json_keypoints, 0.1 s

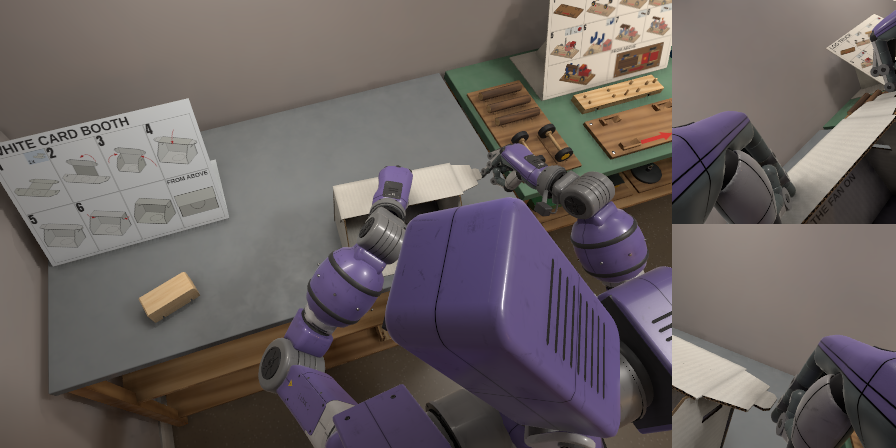R 510 -275 145, 42 32 -85, 90 -4 43, 0, tips 21 44 80, 18 48 124, 6 44 74, -10 40 66. L 539 -74 162, 40 -28 -88, -72 50 -48, 0, tips 21 -44 80, 17 -50 125, 6 -43 75, -10 -40 66. Base. Camera 97 249 960, 46 -18 -87, -40 -92 -1
{"right": {"points": [459.3, -312.9, 246.3, 501.2, -274.5, 140.2, 519.2, -275.3, 148.9], "thumb": [20.8, 43.7, 80.3], "index": [17.7, 47.5, 124.5], "middle": [6.3, 43.8, 74.1], "ring": [-9.9, 40.2, 66.2]}, "left": {"points": [491.5, -41.2, 267.4, 531.7, -69.4, 157.5, 546.1, -79.4, 167.1], "thumb": [20.9, -44.4, 80.1], "index": [16.9, -49.8, 125.0], "middle": [5.8, -43.3, 74.8], "ring": [-10.0, -40.2, 66.0]}, "base": [0.0, 0.0, 0.000]}

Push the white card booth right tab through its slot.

{"right": {"points": [461.2, -304.9, 243.5, 503.0, -267.0, 137.2, 521.0, -267.8, 145.8], "thumb": [20.8, 43.8, 80.2], "index": [17.7, 47.5, 124.7], "middle": [6.1, 44.0, 74.3]}, "left": {"points": [494.0, -42.0, 259.9, 532.9, -69.0, 149.1, 547.4, -79.1, 158.5], "thumb": [20.9, -44.5, 80.1], "index": [17.9, -43.8, 123.0], "middle": [5.8, -43.7, 75.1], "ring": [-10.0, -40.2, 66.2]}, "base": [-0.1, 0.0, 0.000]}
